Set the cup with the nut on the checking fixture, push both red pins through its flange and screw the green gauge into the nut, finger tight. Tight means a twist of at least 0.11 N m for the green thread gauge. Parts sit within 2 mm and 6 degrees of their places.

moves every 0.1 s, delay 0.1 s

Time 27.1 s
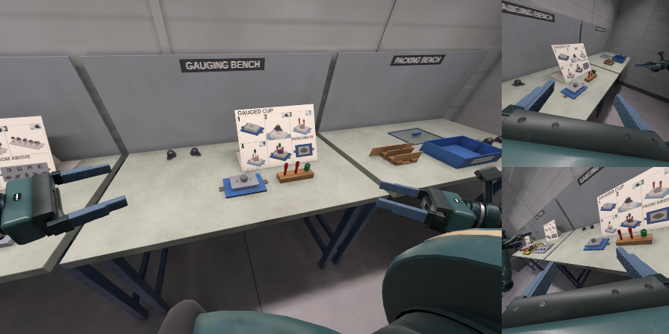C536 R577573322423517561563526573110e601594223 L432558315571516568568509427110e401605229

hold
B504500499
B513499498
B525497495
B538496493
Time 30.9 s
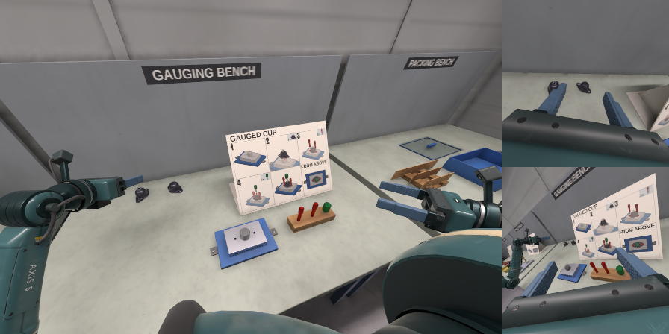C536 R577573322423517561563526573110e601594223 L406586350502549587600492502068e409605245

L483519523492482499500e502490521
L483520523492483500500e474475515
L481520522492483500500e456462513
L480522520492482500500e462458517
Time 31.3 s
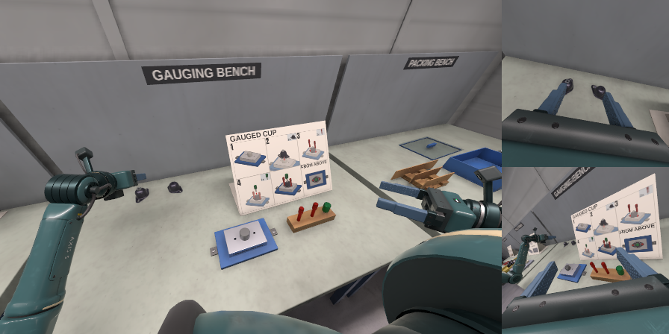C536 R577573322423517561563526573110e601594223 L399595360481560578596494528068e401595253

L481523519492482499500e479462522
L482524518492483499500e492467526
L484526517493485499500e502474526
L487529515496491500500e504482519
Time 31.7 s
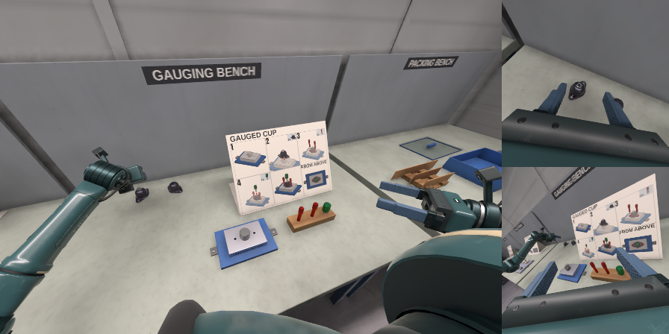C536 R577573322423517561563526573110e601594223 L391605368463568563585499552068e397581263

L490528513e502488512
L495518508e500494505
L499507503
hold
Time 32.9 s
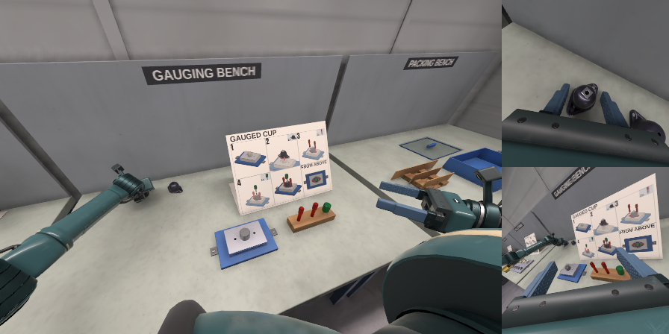C536 R577573322423517561563526573110e601594223 L385628377459570558582500557058e401574272

hold
hold
hold
L500500500500500500460
L500500500500500500460
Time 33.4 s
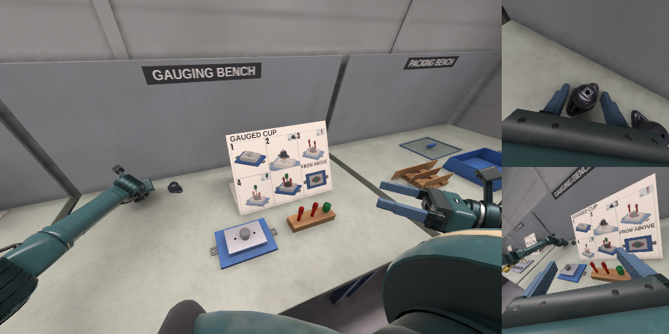C536 R577573322423517561563526573110e601594223 L385628377459570558582500557058e401574272

L500500500500500500460
L500500500500500500460
L500500500500500500490
L500500500500500500490
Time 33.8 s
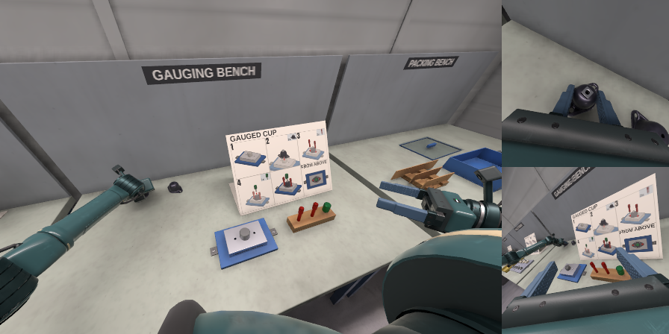C536 R577573322422517561563526573110e601594223 L385628377459570558582500557040e401574272

L500494500500500500490
L500484500e493490500
L501473499e487484498
L502467495
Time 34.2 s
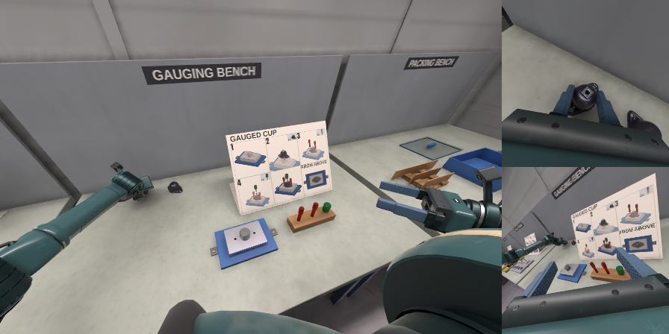C536 R577573322422517561563526573110e601594223 L385623377459570559582500557040e398571271

L504468490
L505472485
L504483485
L502492492
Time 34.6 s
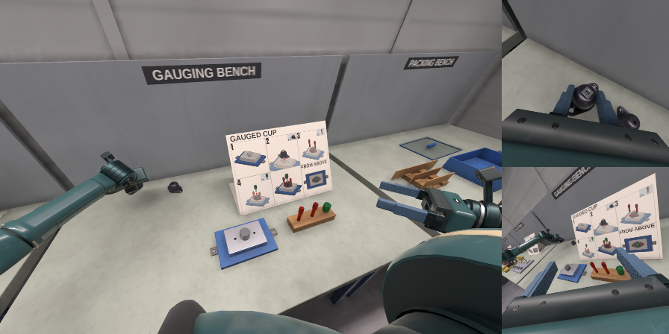C536 R577573322422517561563526573110e601594223 L386611372459570559582500557040e391567267

hold
hold
hold
B495500500
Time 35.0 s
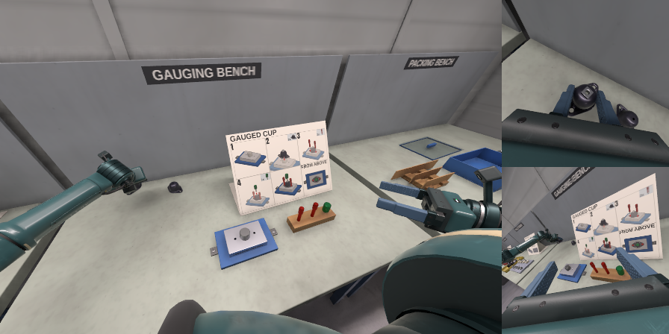C536 R577573322423517561563526573110e601594223 L387611371460570558582500557040e391567266

B482500500
B467500499
B456500499
L501498498 B453500499
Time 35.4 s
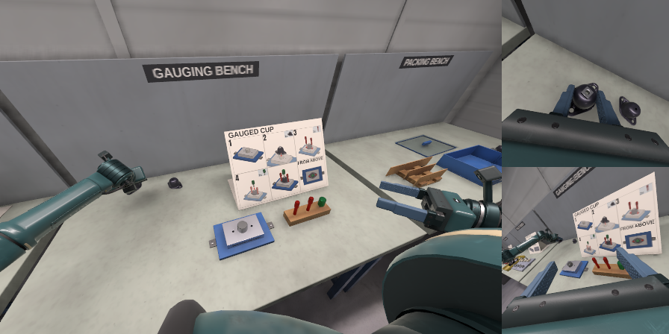C536 R577573322422517561563526573110e601594223 L387611371460570558582500557040e391567266

B461500499
B478500499
hold
hold
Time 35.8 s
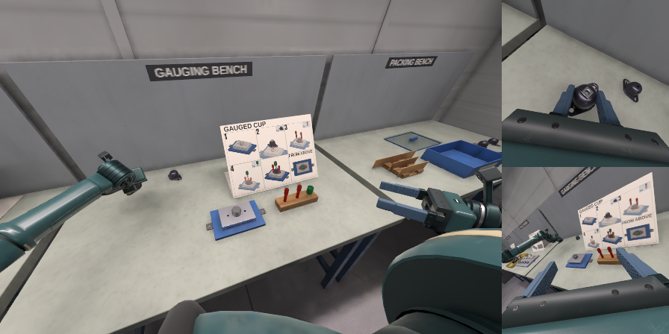C536 R577573322423517561563526573110e601594223 L387611371459570559582500557040e390567267

hold
hold
hold
hold
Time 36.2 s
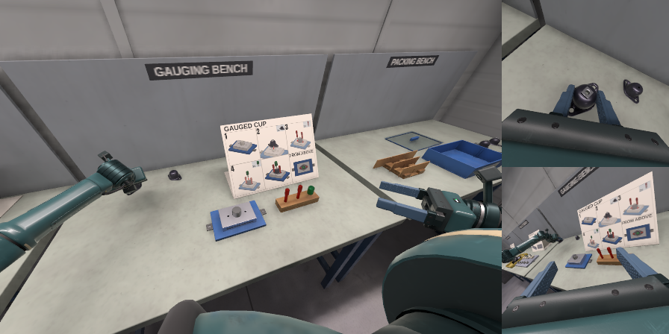C536 R577573322423517561563526573110e601594223 L387611371460570558582500557040e391567267

hold
L516498496500502500500
L532497493500505500500
L543498491500511500500
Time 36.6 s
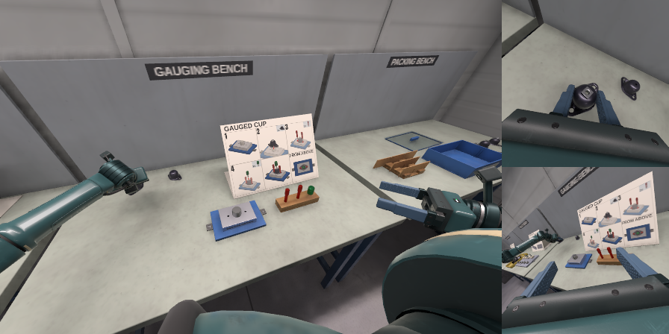C536 R577573322423517561563526573110e601594223 L393610370462570560584500554040e390568266

L544498491500516500500
L545498491500518500500
L546497491500519500500
L546497491500519500500
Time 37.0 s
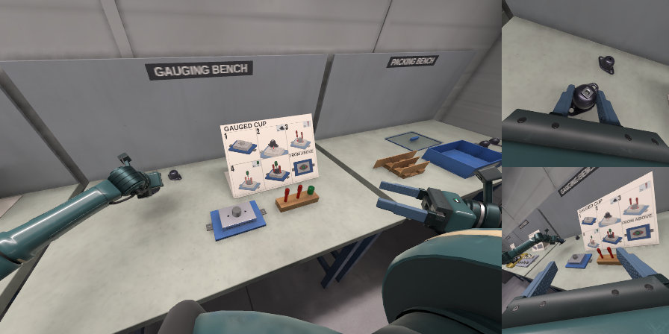C536 R577573322422517561563526573110e601594223 L413609366478570568595500531040e388569263

L545497491500519500500
L546498491500519500500
L547498490500519500500e500498501
L547498490500519500500e501497503
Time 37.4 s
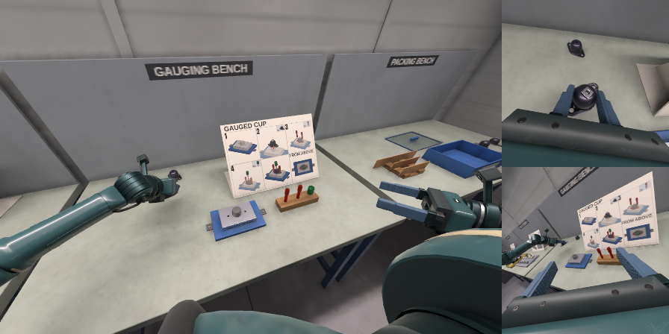C536 R577573322422517561563526573110e601594223 L429609362495570571600500508040e388570262

L546497490500519500500e502498504
L546497489500519500500e504499505
L546497489500519499500e505499506
L546497489500519499500e506498508
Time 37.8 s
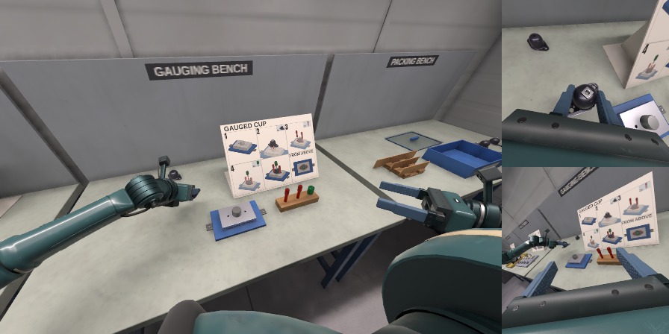C536 R577573322422517561563526573110e601594223 L452607357518570569597499476040e390569264

L545498489500519500500e507498509
L546497488500519500500e509497511
L547498488500519500500e511497512
L546500488500517500500e514500513
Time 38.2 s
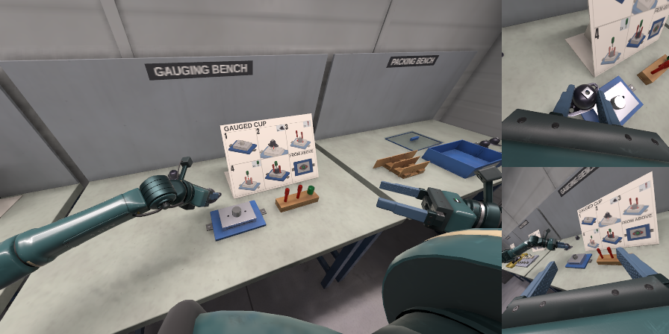C536 R577573322423517561563526573110e601594223 L471606351536570562587499450040e394568269

L545503488500513500500e516502513
L538508490500508500500
L529510493
L515508496
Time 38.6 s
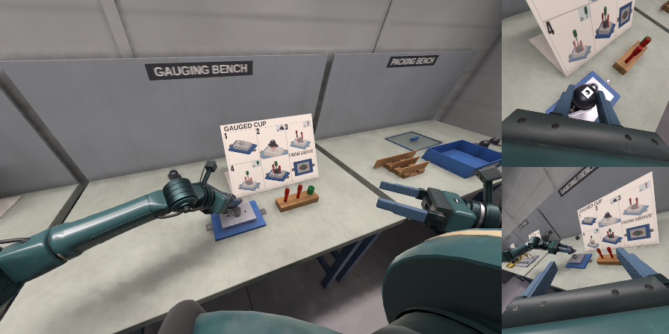C536 R577573322423517561563526573110e601594223 L487609347544570556579499439040e401570274

hold
hold
hold
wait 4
L501504499
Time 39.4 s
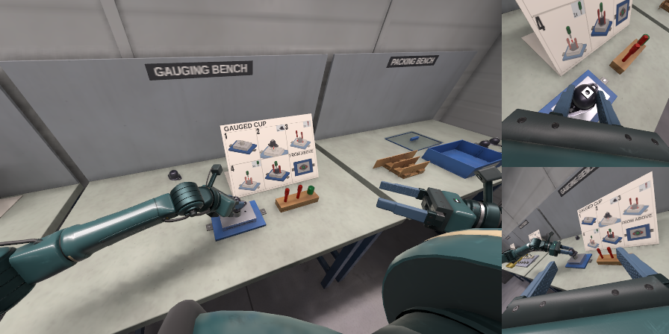C536 R577573322423517561563526573110e601594223 L489610347544570556579499439040e402571274

L503509498
L503513498
L501514499
L500514499
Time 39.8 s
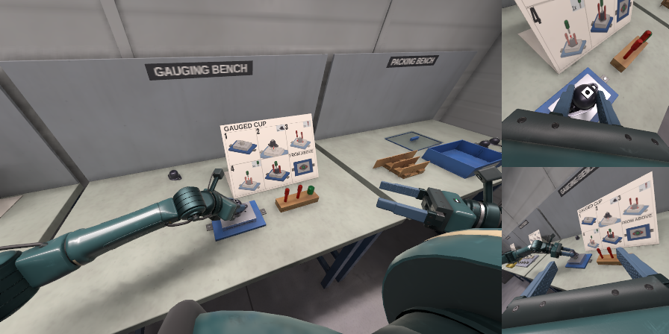C536 R577573322423517561563526573110e601594223 L490615346544570556579499439040e403574273

L499513500
L500512500
L500510500
hold
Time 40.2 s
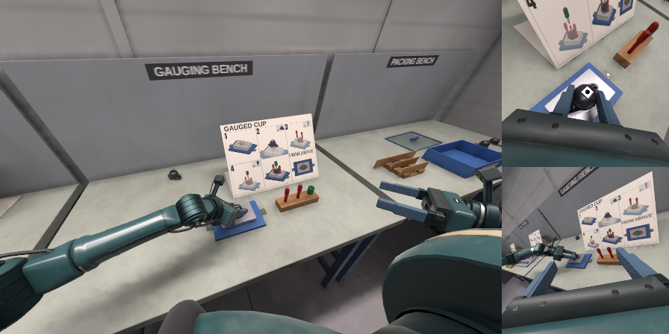C536 R577573322423517561563526573110e601594223 L490619346544569557579499439040e403576272

hold
hold
R496509516496504496460 L500503500499500501516
R491518533492509491460 L500502500
R488521541490511489460
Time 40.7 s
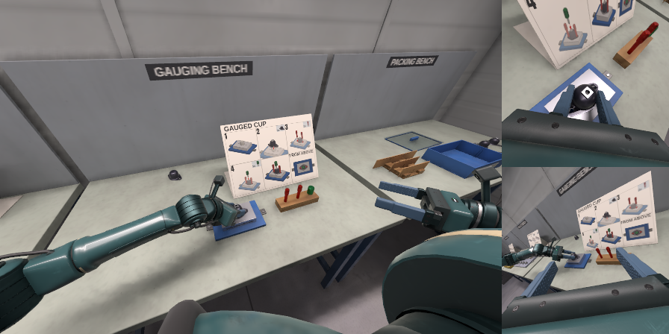C536 R576575326426522563567526570100e604592225 L489619346544570556579499439046e403576273

R487521543490511489460 L499497500
R484520544490511489460 L497486496
R483517542491511489460e525480541 L494476492
R493510527496509491467e494518534 L494480492
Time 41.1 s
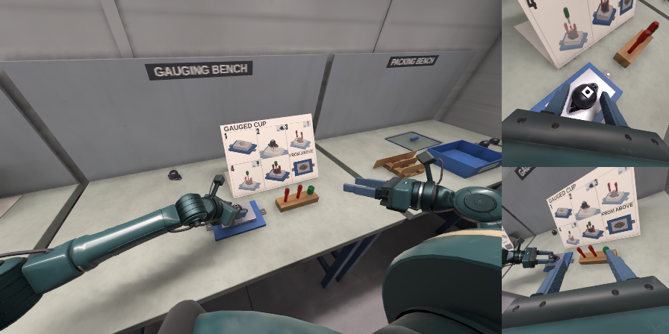C536 R570584345441543568581523555064e616583239 L489616345544570556579499439056e401574272

R501504513499506494500e458557530 L495489495
R497503507498503498500e433571538 L496495496
R487502508497501500500e437552542 L496495497500499500500
R487502507e466523528 L496496497
